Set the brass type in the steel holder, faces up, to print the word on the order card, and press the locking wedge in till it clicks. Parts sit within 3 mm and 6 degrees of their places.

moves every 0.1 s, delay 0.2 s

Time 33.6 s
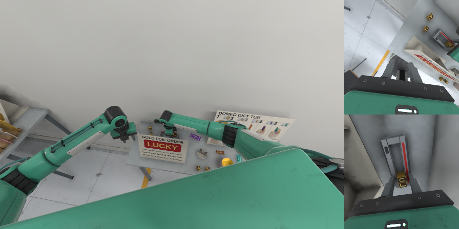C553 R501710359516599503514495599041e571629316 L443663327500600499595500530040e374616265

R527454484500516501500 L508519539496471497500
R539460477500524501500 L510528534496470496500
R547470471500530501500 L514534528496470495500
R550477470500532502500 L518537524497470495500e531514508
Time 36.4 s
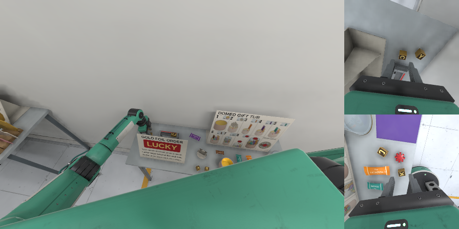C553 R629705289500600500515500401041e656562273 L461706362527596499502500600040e413633278

hold
hold
hold
hold
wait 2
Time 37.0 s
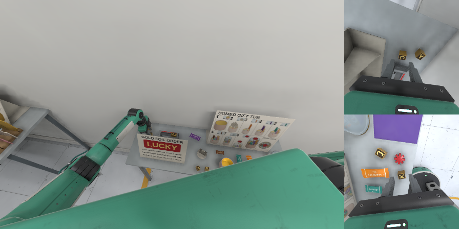C553 R629707289500600500515500401041e657565271 L461706362527596499502500600040e414633277

R499499498
R498498498 L499498498
hold
hold
R499499499
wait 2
L500504499
L501510500
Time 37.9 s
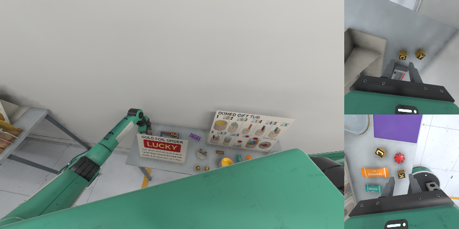C553 R629707289500600500515500401041e657565271 L461706362527596499502500600040e413633277

L501515500500500499500
L501516500
L500514499
L499510499501500500460
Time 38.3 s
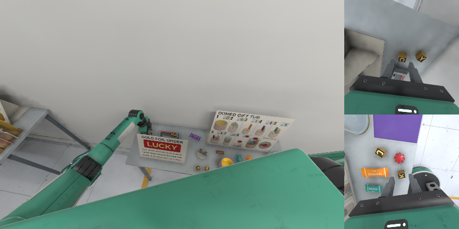C553 R629707289500600500515500401041e657565271 L461709362527596499502500600040e416633278

L499505498
hold
hold
hold
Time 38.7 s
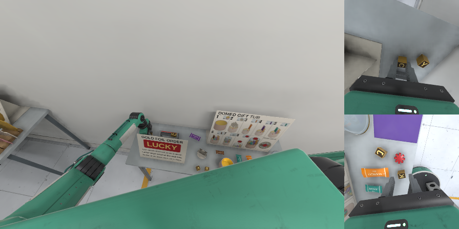C553 R629707289500600500515500401041e657565271 L461715362528596500502500600024e418633278

L499493499
L500485499
L501475499500503500500e490494503
L502470498500508501500
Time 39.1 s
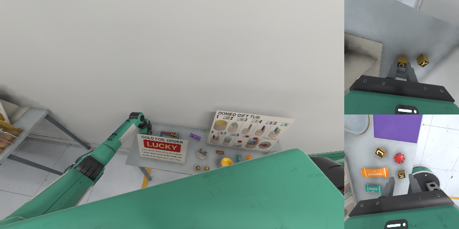C553 R629707289500600500515500401041e657565271 L461714362528596500502500600023e417634278

L506473497500520501500
L513481495500534502500
L516487495501543502500
L516492495501547502500
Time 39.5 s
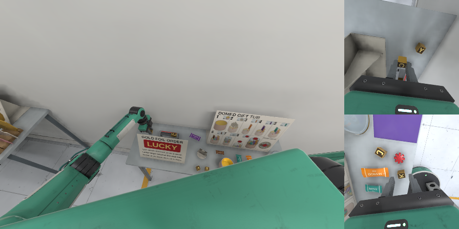C553 R629707289500600500515500401041e657565271 L464703362526596494524499597023e414631280

L515494495501547502500
L515494495501547502500
L515495496501548501500e522483520
L515496497500548500500e523483519
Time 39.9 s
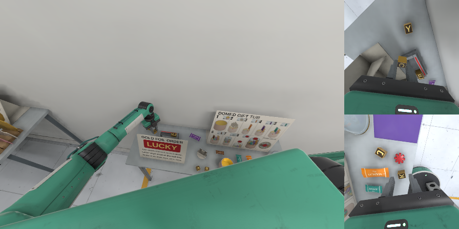C553 R629708289500600500515500401041e657565270 L471700360514597482581499558023e420625288

L515496498499548500500e526485516
L515496498499548501500e527487513
L515495499499548501500e526487511
L515496499499548501500e525489509
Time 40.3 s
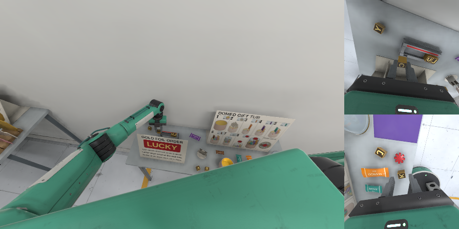C553 R629707289500600500515500401041e657565271 L478699359498597477599500489023e429618296

L514496499499547501500e523491508
L515497499499547502500e519492505
L515497500499548502500e515493504
L516498501499547501500e511495503
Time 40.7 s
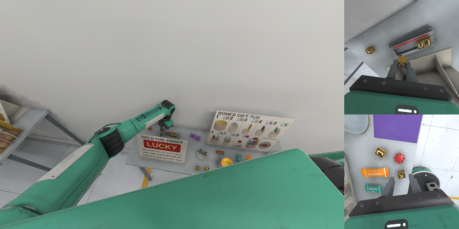C553 R629708289500600500515500401041e656565271 L484698359483597482573500432023e438614299

L515500500500543501500e507497502
L513503500500536501500e506498500
L509505500500525500500e505499500
L505507499500515500500
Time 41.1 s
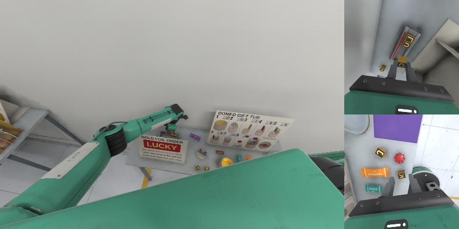C553 R629708289500600500515500401041e656565271 L491698360472596499505500400023e442612301

L501505499500507500500
hold
hold
hold
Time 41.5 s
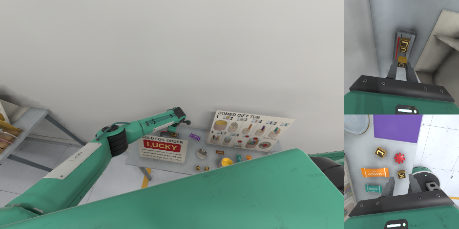C553 R629707289500600500515500401041e656565271 L493701360473596504485500401023e443612301

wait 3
R499504498 L500506499
R499510498 L500513499500501500500
R499514499 L500514498
R499514499501499500500 L501511498
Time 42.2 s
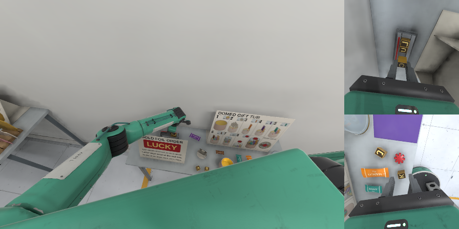C553 R629708289500600500515500401041e657566270 L494702360473596504485500401023e444612300

R499511498 L500510499
R499508499500500500460 L500508499
L501506498
L501504498
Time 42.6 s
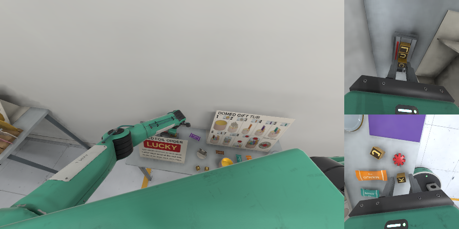C553 R628714289500600500516500401041e656573266 L494708360473596504484500401023e449614299

R499500498 L501501499
L501499499
hold
hold
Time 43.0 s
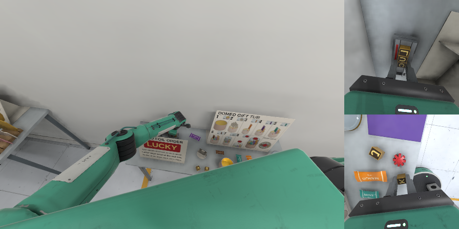C553 R629715289500600500516500401023e656574265 L495710360473596504484500401023e452615298

hold
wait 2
R499491498 L500499498500500500511
R498481499 L500498498500500499517
R494465502501497500500 L500491498
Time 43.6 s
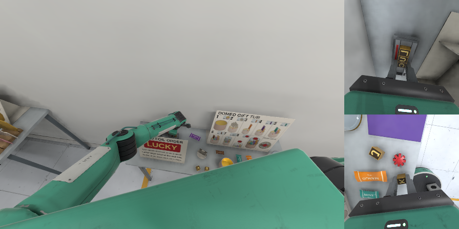C553 R628715289500600500516500401023e656575265 L495710360472596504484500401023e452615298

R488453504500493500500 L496483499
R473452511500485500500 L488475499
R458459519500477500500 L477471498500500498500
R450469523500472499500 L461475498500500495500e444492505
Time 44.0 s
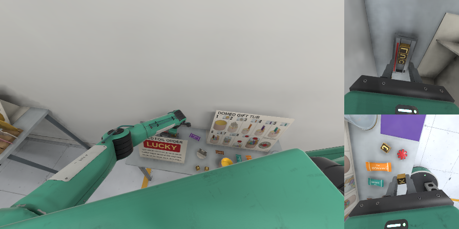C553 R624700291500600500524500403023e655560274 L494706360473596504484500401040e448614299

R447477524500470499500 L446483498499500494500e436492499
R446482525500469500500 L439488499498501493500
R445486526500468500500 L438490499498501493500
R445488527500468500500 L438491501499500493500
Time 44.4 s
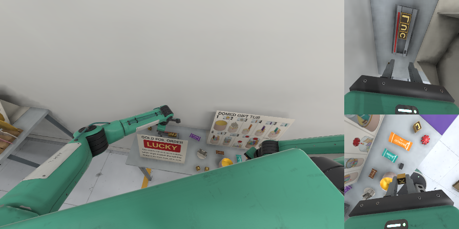C553 R603687302501600500562500422023e656559275 L476697360480598504484501401040e424611300

R445490528500468500500 L438492501499500493500
R444491528500468500500 L437493501498500493500e454490483
R444493528500468500500 L439494500498499493500e459490482
R444495528500467500500 L446497498499499493500e466493482
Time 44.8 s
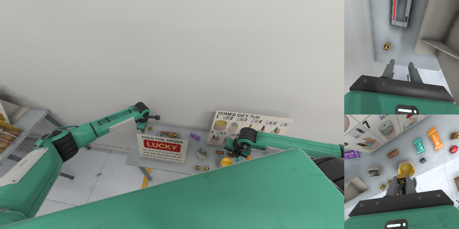C553 R582683313500600500589500455023e652588267 L452693361489599503483501401040e398609293

R444497528500467500500 L456501495499500495500
R445498527500468500500 L472504496500500497500
R445499527501468500500 L486507497
R445501528501468500500 L495505498
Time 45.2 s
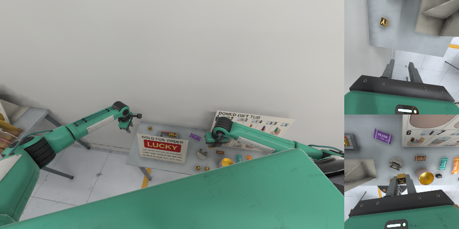C553 R555681327500600500600500509023e637613278 L428693360499600500484500401040e383606285

R445503528500469500500
R444505528500468500500
R444506528500468500500
R445508527500468501500
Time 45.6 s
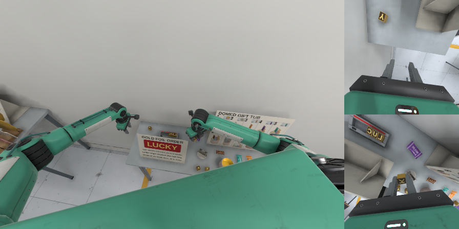C553 R530683339501600500584500555023e616625295 L426694359500600501484501401040e382606283

R446510527500468501500
R447515527501469500500
R449520526501471500500
R459526520500476501500
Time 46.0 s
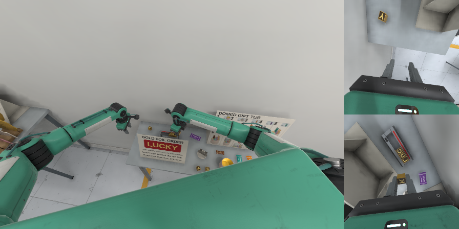C553 R509687350500600500553500585023e593627310 L426695359500600501484501401040e382606283

R471528514500483501500
R485524507501490501500
R495517502
R501509499
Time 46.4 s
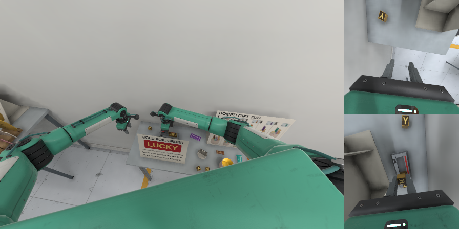C553 R490699360501600500517500599023e573626318 L426695359500600501484501401040e382606283

R502503498
R501500499500500500500
hold
hold
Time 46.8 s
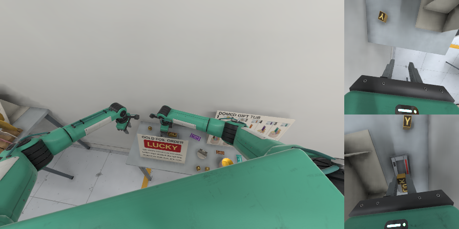C553 R489703360500600501515499599023e570627318 L426694359500600501484501401040e382606283

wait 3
R501499499 L501499499
R502499499 L502499499
hold
R501499499
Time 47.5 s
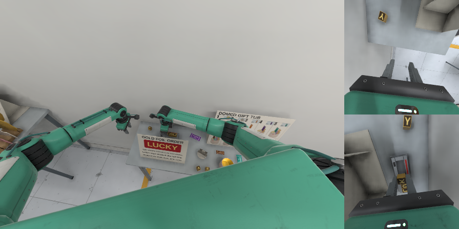C553 R489703360500600501515499599023e570627318 L426695359500600501484501401040e382606283

hold
hold
R500501500499500500500
R500503501
R500504500
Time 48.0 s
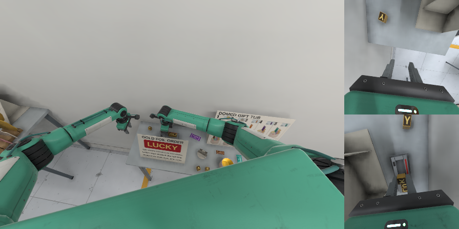C553 R490703360500600500515500599023e570627318 L426695359500600501484501401040e382606283

R500506499
R501509499
R501510499
R501509499
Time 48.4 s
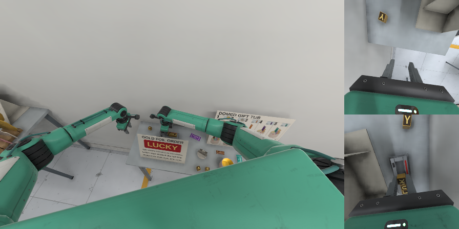C553 R489706361500600499515501599023e569627317 L426695359500600501484501401040e382606283

R501508499
R502506499
R503503499
R503501499
